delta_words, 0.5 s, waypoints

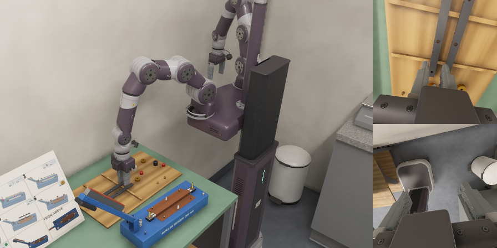R 206 874 2012, 0 100 0, 63 0 77, 94. L -212 1058 1285, 1 100 0, -78 0 63, 24. Base. Camera 1127, 2 51 86, 100 -5 0

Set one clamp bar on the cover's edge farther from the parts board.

R right 0 tipaway 0 L left 12 down 31 near 19 B500500500
